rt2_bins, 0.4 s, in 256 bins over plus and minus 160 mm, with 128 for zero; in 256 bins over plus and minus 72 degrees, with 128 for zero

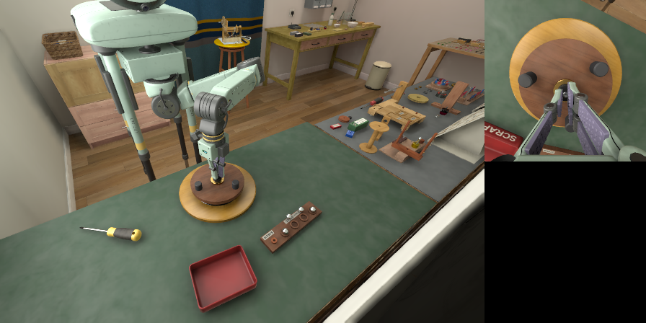R 604 15 92, 0 0 -100, -35 94 0, 8. Base. Camera 1083 -218 619, -61 43 -67, 56 83 2

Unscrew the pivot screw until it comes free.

0 129 128 128 128 129 208 237 128 128 128
